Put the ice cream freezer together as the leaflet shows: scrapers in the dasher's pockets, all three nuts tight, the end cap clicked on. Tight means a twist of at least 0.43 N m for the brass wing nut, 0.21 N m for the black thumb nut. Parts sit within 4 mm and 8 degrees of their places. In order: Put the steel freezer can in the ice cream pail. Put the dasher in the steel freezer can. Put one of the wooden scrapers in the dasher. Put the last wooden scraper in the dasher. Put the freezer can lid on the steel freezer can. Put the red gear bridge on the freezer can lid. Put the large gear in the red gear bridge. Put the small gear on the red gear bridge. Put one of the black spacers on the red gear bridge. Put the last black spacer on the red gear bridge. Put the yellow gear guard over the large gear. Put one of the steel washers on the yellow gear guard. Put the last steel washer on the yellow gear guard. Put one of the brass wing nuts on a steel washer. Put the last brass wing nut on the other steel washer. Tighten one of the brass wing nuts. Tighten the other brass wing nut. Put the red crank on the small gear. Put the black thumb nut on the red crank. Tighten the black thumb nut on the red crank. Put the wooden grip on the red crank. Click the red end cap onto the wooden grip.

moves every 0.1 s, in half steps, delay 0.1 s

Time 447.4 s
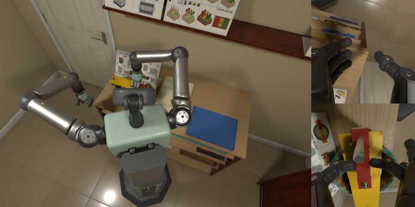C558 R479768461500600496465496407022t500479629i523577645m500518630r477578645e545671438 L379789432500600500402500520040t500530645i523472647m500472646r477472647e353687369

R502498498t500497500m500503500
Rt500494500i500508496m500507500r500508496
Ri500514492r500514492
Ri500519488m500505500r500514492
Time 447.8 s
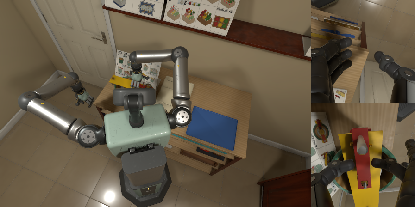C558 R479767461500600496465496407031t500475628i523583643m500524630r477584642e545671438 L379789432500600500402500520040t500530645i523472647m500472646r477472647e353687369

Ri500515490m500502501r500513492
Ri500511492r500510493
Rt500499501i500507494r500508494
Ri500505496r500507494
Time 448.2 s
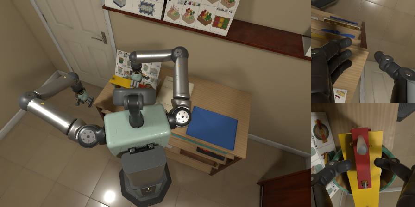C558 R479767461500600496465496407035t500473628i523598633m500526631r477596634e545671438 L379789432500600500402500520040t500530645i523472647m500472646r477472647e353687369

Rr500505496
hold
hold
R502460498
R502428498e498460480
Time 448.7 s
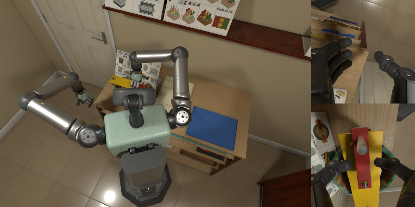C558 R479767461500600496465496407036t500472629i523602629m500526631r477602629e545670437 L379789432500600500402500520040t500530645i523472647m500472646r477472647e353687369

R504446498
R504482496
hold
hold
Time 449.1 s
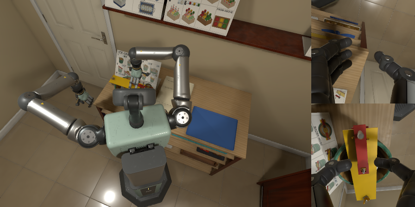C558 R479757461500600496465496407036t500472629i523602629m500526631r477602629e545665435 L379789431500600500402500520040t500530645i523472647m500472646r477472647e353687369

hold
hold
Rt500499502i500499501m500502502r500499501
Rt500490510i500492506m500512510r500492506
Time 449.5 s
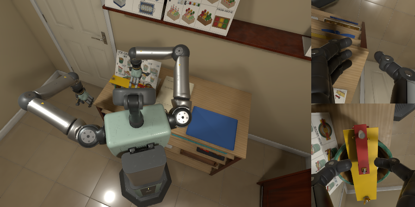C558 R479758461500600496465496407036t500472629i523602629m500526631r477602629e545665435 L379790432500600500402500520040t500530645i523472647m500472646r477472647e353687369

Rt500473516i500482512m500530516r500482512
Rt500459514i500477514m500537514r500476515
Rt500464508i500479512m500532507r500479512
Rt500476501
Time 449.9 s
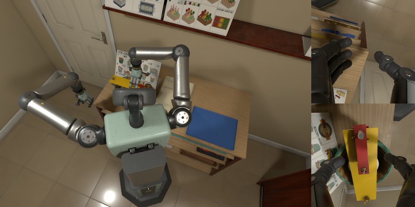C558 R479758461500600496465496407098t500443646i523584642m500559648r477584642e545665435 L379789432500600500402500520040t500530645i523472647m500472646r477472647e353687369

Rt500488498m500511498
Ri500497501m500505499
Rt500497499
R514500490500510500500t500502500i500496500m500497500r500496501
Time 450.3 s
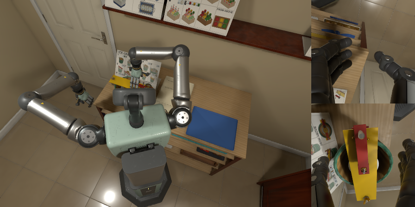C558 R479758461500600496465496407126t500426645i523574647m500573647r477575646e545665435 L379789432500600500402500520040t500530645i523472647m500472646r477472647e353687369

R534502476500526500500t500507500i500493500m500492500r500492500
R554508461500542500500t500510500i500490500m500489500r500489500
R565512453500552500500t500511500i500490500m500489500r500489500
R569518451502556500500t500509500i500490500m500490500r500490500e574506489
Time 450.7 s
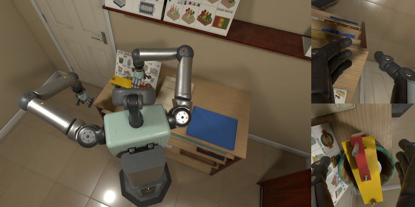C558 R487759456499600496443496418113t500433645i523565647m500564647r477565647e558668435 L379790432500600500402500520040t500530645i523472647m500472646r477472647e353687369

R569526453502558500500t500507500i500490500m500489500r500490500e568498481
R571532457500562500500t500506500i500489500m500489500r500489500e570512485
R572536467500562500500t500506500i500489500m500489500r500489500
R572544481500560500500t500507500i500489500m500489500r500489500
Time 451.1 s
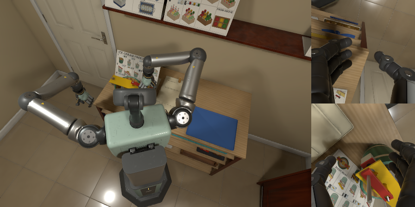C558 R500764447497600498416497446094t500441646i523554647m500553647r477554647e570669432 L379789431500600500402500520040t500530645i523472647m500472646r477472647e353687369

R572548495500560498500t500508500i500489500m500489500r500489500
R572550505500560498500t500508499i500489500m500489500r500489500
R570550513500560500500t500509499i500489500m500489500r500488500e552540485
R570550515500560500500t500510500i500488500m500488500r500488500e550542483
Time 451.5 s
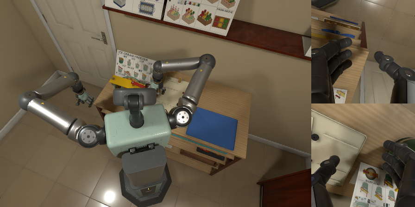C558 R517777446497600499400497496072t500449645i523540647m500538647r477540647e588680429 L379789432500600500402500520040t500530645i523472647m500472646r477472647e353687369

R570550517500560500500t500510500i500490500m500495500r500490500e552550481
R570552515500560498500t500510500i500495500m500495500r500495500
R568554513502560498500t500510500i500496500m500497500r500496500
R566554511502560498500t500511500
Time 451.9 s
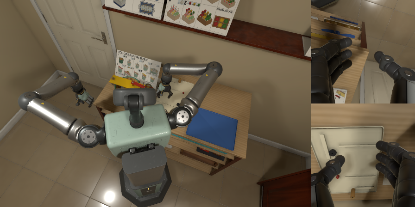C558 R533788450497600500409497541053t500460645i523530647m500530647r477530647e599690424 L379789432500600500402500520040t500530645i523472647m500472646r477472647e353687369

R566556509502560498500t500501499m500498499
R564556509502560500500t500504499i500496499m500496499r500497499
R566558507502560500500i500500499m500499500r500500499
R564556505500558498500t500505500e532546474
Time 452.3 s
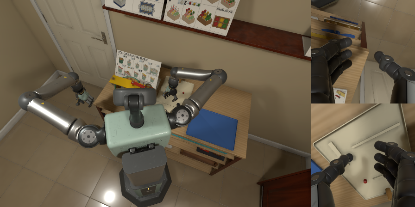C558 R547801453497600502437497578044t500465645i523527647m500527646r477527647e608699418 L379789432500600500402500520040t500530645i523472647m500472646r477472647e353687369

R562556505500558498500t500500501i500501500m500501500r500501500
R556552505502554498500t500503500i500499500m500499500r500499500
R550546503502550498500t500501500i500500501m500501500r500500501
R538536502500538500500m500500499e512526486 Le502500506
